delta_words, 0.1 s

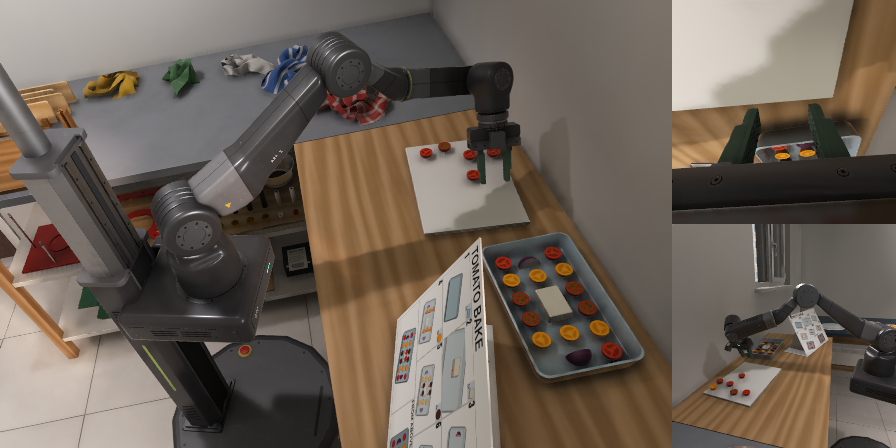R 270 840 942, 2 90 -44, 100 -1 4, 44. Base. Camera 938, -9 71 70, 99 13 0

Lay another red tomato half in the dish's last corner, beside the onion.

R left 15 down 5 away 48 cw 4 B500500500
